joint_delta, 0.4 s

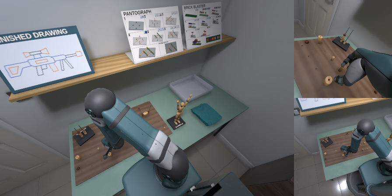R joints -35 50 133 -41 17, 395 261 112, -6 16 -98, 93 37 0, 23, tips 15 21 124, 15 73 125, 6 43 74. Torso joints 755. Base. Head -28 47. Camera 11 136 947, 61 -32 -73, -46 -89 0

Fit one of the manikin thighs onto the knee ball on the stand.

R502572502426498499t500500500i500500500m500500500 B500500500
